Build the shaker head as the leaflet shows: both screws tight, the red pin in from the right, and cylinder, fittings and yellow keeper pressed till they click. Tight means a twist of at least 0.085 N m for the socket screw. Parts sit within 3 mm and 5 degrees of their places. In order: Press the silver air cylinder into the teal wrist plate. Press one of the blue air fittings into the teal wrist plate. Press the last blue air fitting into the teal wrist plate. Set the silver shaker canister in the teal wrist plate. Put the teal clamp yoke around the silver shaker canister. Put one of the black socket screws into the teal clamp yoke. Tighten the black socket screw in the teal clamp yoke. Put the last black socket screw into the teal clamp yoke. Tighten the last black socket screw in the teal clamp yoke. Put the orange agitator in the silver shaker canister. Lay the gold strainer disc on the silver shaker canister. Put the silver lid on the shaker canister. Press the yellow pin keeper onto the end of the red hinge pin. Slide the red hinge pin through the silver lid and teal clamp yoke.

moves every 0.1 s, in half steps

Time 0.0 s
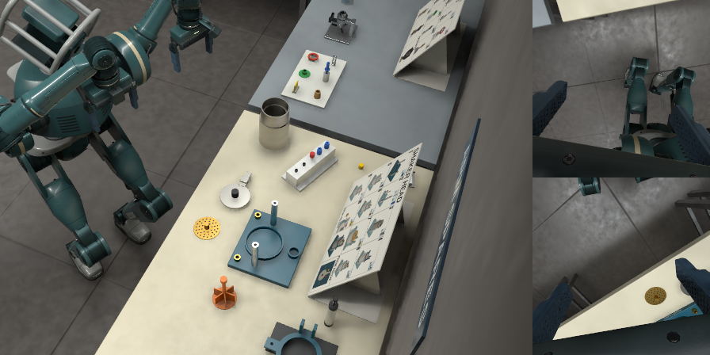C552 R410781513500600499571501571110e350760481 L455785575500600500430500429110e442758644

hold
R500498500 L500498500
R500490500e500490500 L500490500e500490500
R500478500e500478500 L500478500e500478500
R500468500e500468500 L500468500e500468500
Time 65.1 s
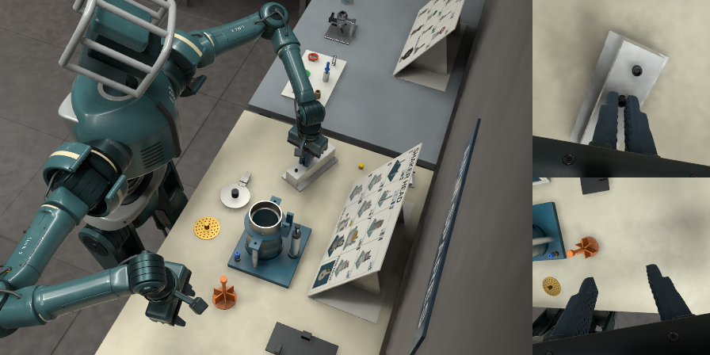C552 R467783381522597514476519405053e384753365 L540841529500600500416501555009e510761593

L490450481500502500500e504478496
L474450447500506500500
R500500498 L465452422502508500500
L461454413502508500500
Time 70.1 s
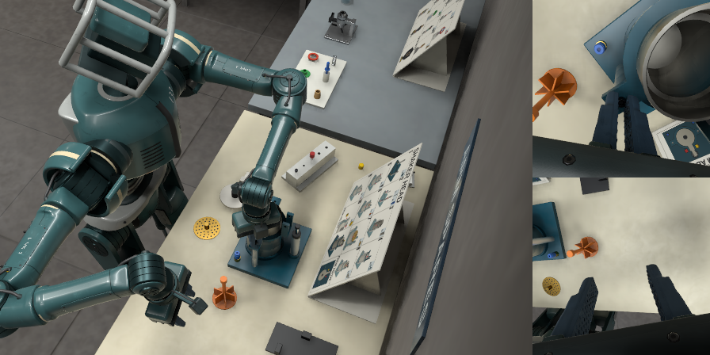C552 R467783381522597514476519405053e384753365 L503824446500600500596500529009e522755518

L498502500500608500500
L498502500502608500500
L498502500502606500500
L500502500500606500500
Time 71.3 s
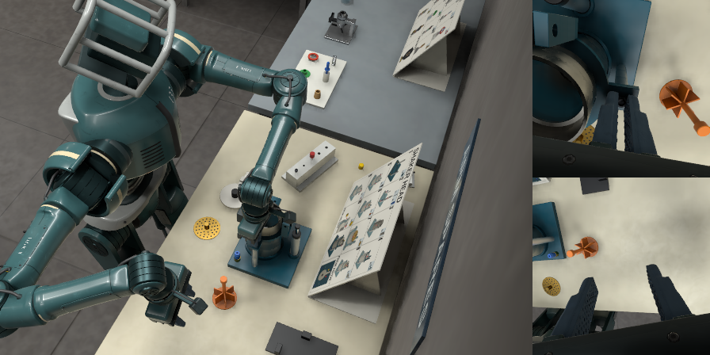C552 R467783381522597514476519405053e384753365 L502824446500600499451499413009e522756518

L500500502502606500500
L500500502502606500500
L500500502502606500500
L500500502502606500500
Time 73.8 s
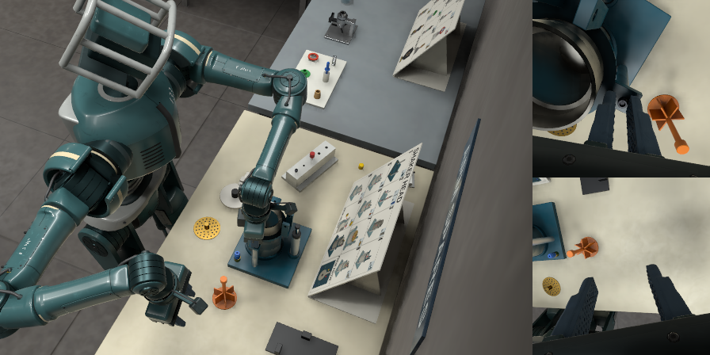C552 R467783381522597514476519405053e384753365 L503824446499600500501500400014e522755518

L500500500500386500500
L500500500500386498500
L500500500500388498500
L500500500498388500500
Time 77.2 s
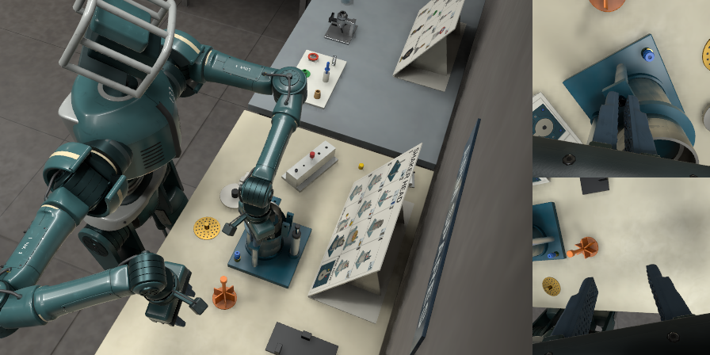C552 R467783381522597514476519405053e384753365 L503823446500600500452500588008e522754518

L498500500502612500500
L498500500502612500500
L498500502502614502500
L498500502500614502500
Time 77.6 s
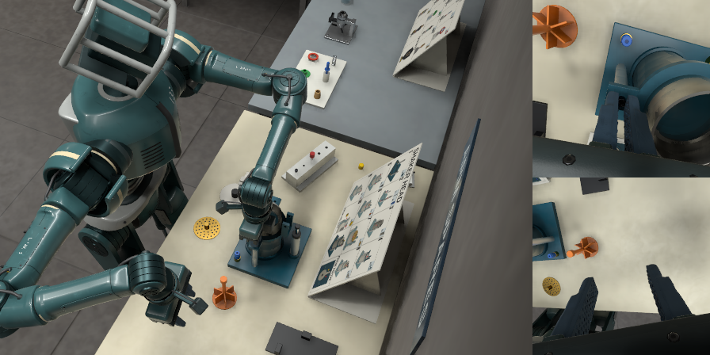C552 R467783381522597514476519405053e384753365 L503823446500600500533500594008e522755518

L500500502500612502500
L500500502502612500500e498496496
L500500500502612500500
L500500500500614500500
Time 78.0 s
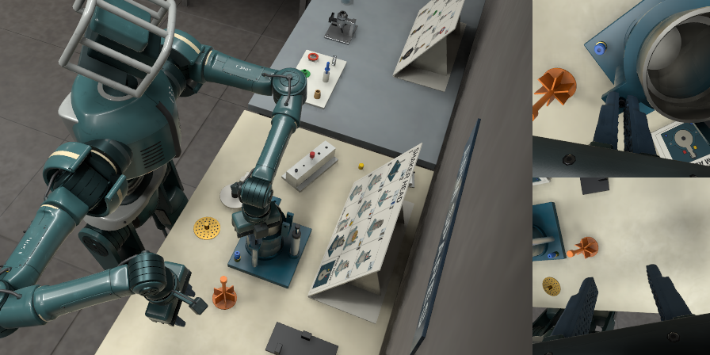C552 R467783381522597514476519405053e384753365 L503823446500600500596500529008e522755518

L500500500500614500500
L500500500500612500500
L500500500500612500500
L500500500500614500500
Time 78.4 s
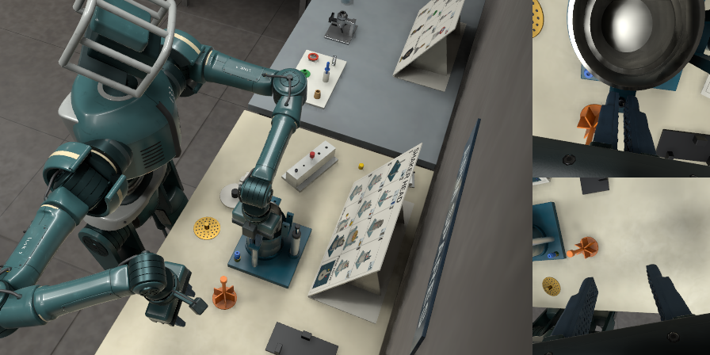C552 R467783381522597514476519405053e384753365 L503823446500600500586500449008e522755518

L500500500500614500500
L500500500502612500500
L500500500502612500500
L500500500500614502500
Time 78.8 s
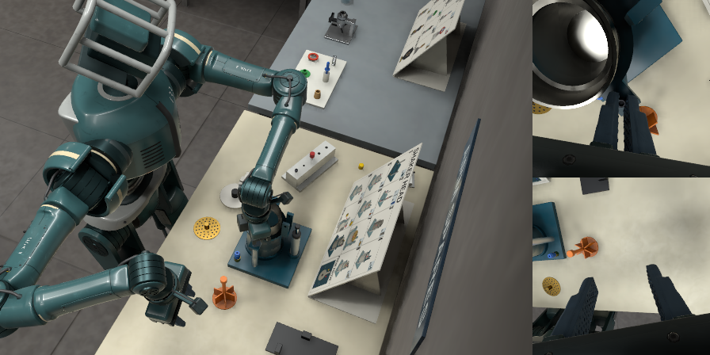C552 R467783381522597514476519405053e384753365 L503823446500600500529500404008e522756518

L500500500500614502500
L500500500502612500500
L500500500502612500500
L500500502500614500500e500496500
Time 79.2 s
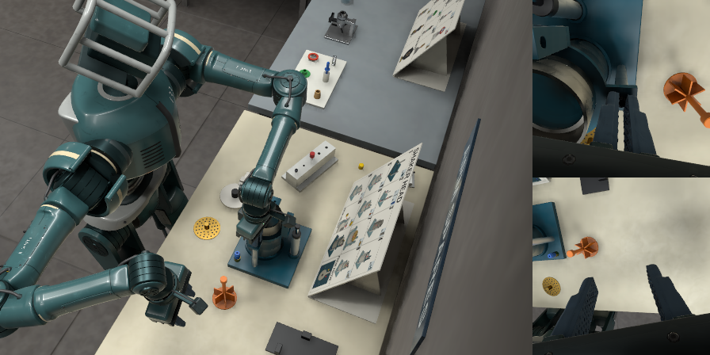C552 R467783381522597514476519405053e384753365 L503823446500600500440500420008e522756518

L500500502500614500500
L500500502500612500500
L500500502502612500500
L500500502502588500500
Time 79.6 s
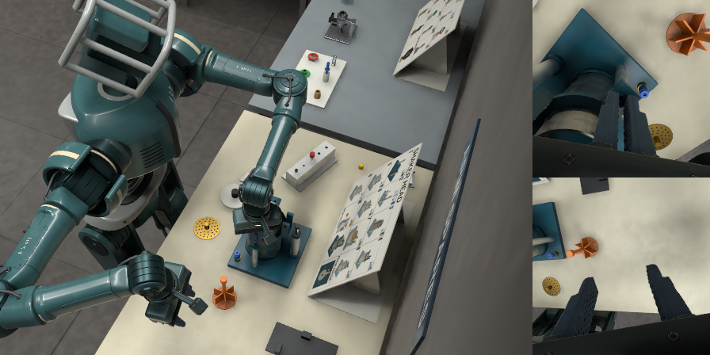C552 R467783381522597514476519405053e384752365 L503823446499600499400499491008e522756518

L500500502500544500500
hold
hold
L500500502502500500515
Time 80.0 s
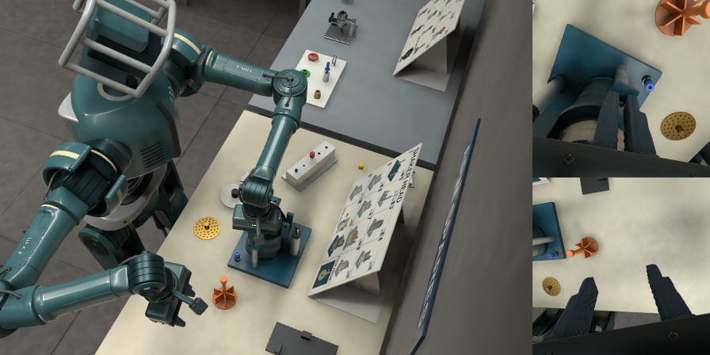C552 R467783381522597514476519405053e384753365 L503823446499600499401499511008e522756519

L500500502502500500506
L500500500500492500500
L500500498500452500500
L500500500500410500500
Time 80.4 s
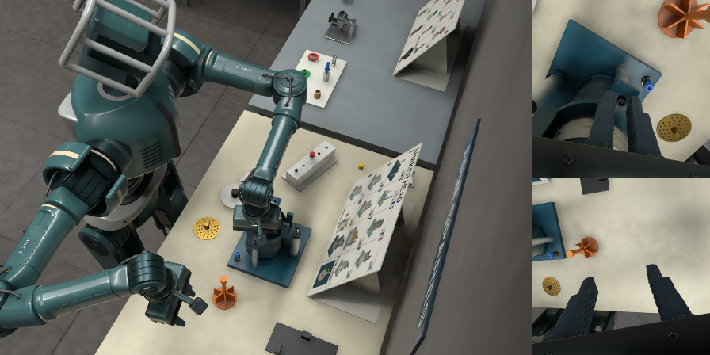C552 R467783381522597514476519405053e384752365 L503823446499600500400499497014e522756518

L500500500500390500500
L500500500500388498500
L500500500500388498500
L500500500500388500500e500494502
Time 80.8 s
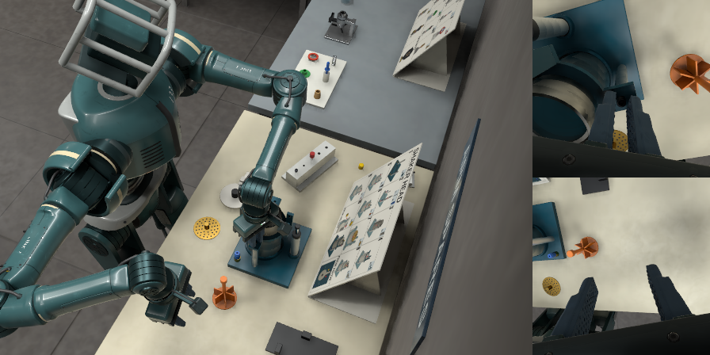C552 R467783381522597514476519405053e384752365 L503823446500600500434500425014e522756518

L500500500498386500500
L500500500498386500500
L500500500500388500500
L500500500500388500500
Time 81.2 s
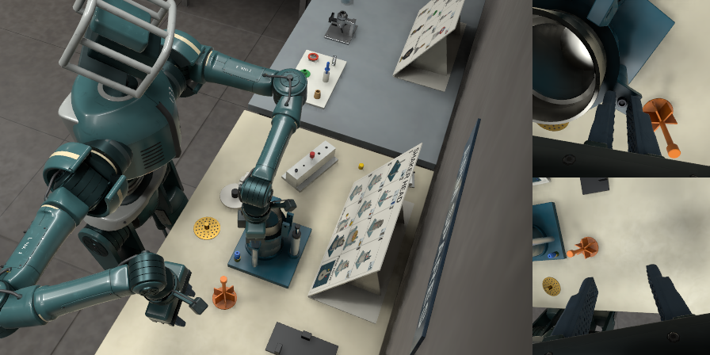C552 R467783381522597514476519405053e384753365 L503824446500600499501499400014e522756518

L500500498500386500500
L500500500500386500500
L500500500500388500500
L500500500500388498500
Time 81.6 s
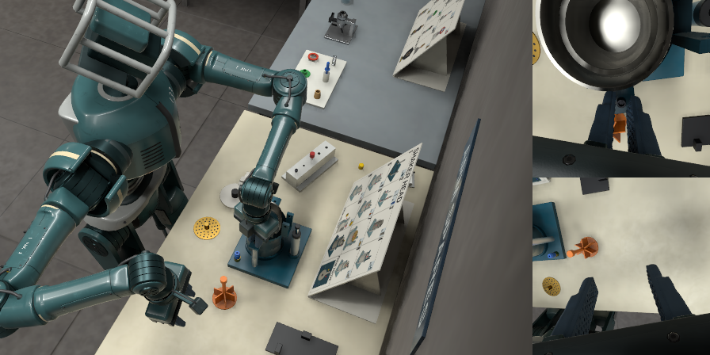C552 R467783381522597514476519405053e384753365 L503824446499600500582501442014e522756518

L500500500500386498500
L500500500498386500500e500492500
L500500500498388500500
L500500500500388500500
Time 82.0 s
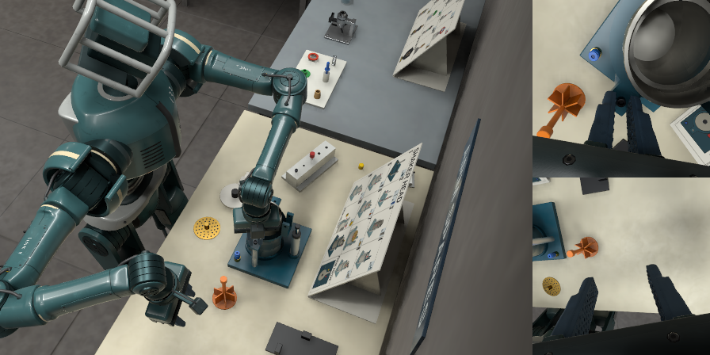C552 R467783381522597514476519405053e384753365 L503823446500600499598500522014e522755518

L500500500500388500500
L500500500500386500500
L500500502500386500500
L500500502500386500500
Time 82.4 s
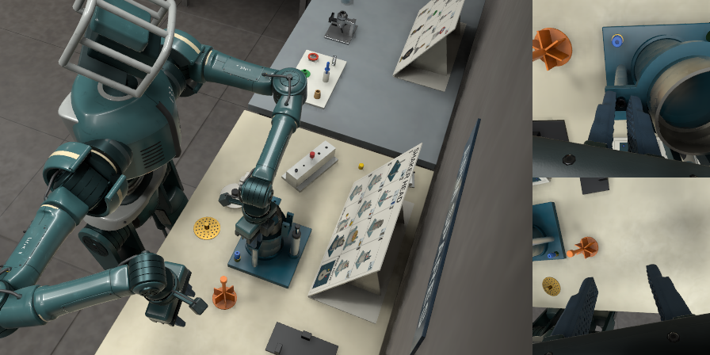C552 R467783381522597514476519405053e384753365 L503824446499600500549501587014e522755518

L500500500500388500500
L500500500500388500500
L500500500500388500500
L500500500500386500500
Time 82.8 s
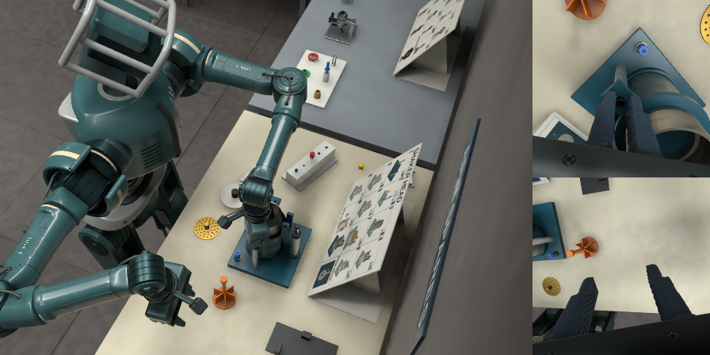C552 R467783381522597514476519405053e384753365 L503824446499600500478500598014e522755518

L500500500500386500500e498492496
L500500500500396500500
L500500500500434500500
hold
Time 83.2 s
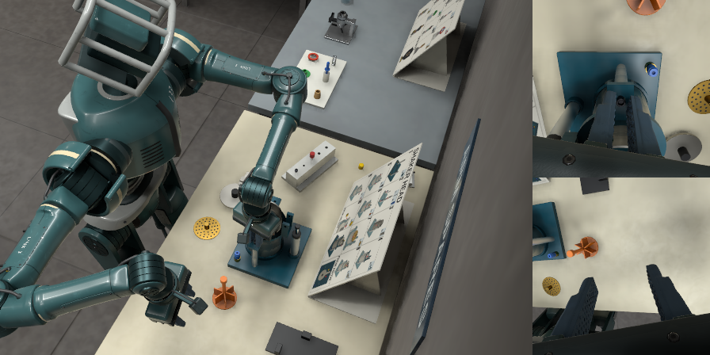C552 R467783381522597514476519405053e383752365 L503824446499600500415500552014e522753518

L500500500500496500500
hold
hold
L500500500500500500486
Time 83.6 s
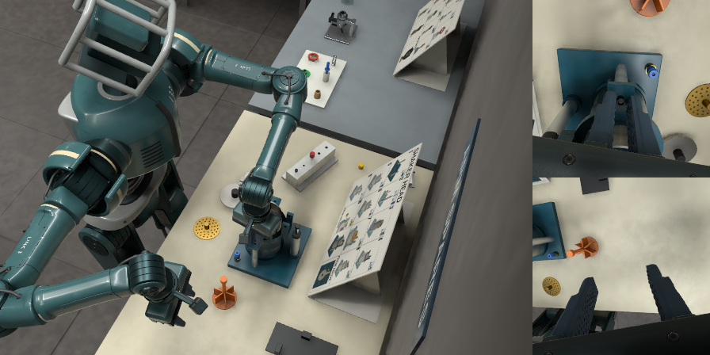C552 R467783381522597514476519405053e383752365 L503824446500600500414500550012e522753518

hold
hold
hold
L500500500500508500500
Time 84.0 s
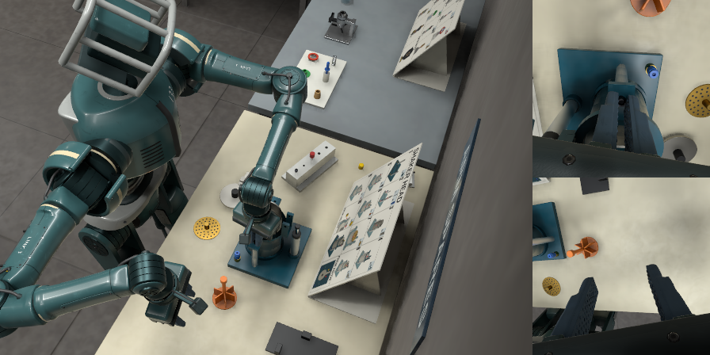C552 R467783381522597514476519405053e383752365 L503824446500600500414500551009e522753518

L500500500502548500500
L500500500502588500500
L500500500500608500500
L498500500500612500500
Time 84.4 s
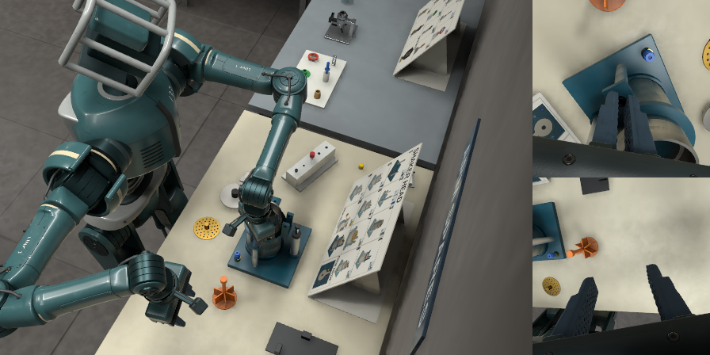C552 R467783381522597514476519405053e383752365 L503824446500600500461500592009e522754518

L498500500500614500500
L498500500500614502500
L498500502502612502500
L498500502502612500500
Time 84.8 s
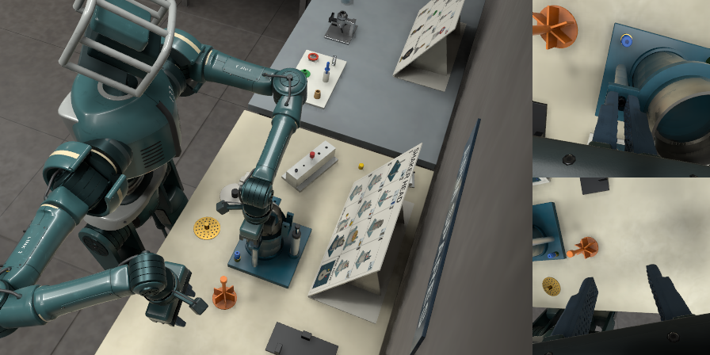C552 R467783381522597514476519405053e383752365 L503824446500600500542500591009e522755518

L498500502500614500500
L500500502500614502500
L500500502500614502500
L500500502502612500500
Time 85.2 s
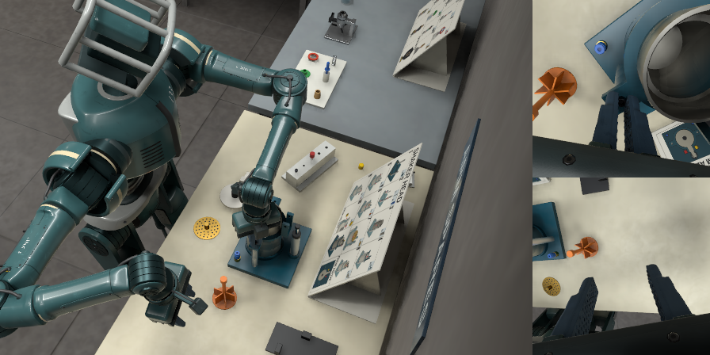C552 R467783381522597514476519405053e383752365 L503824446500600499596501529009e522755518

L500500502502612500500
L500500502500614500500
L500500502500614500500
L500500502500612500500
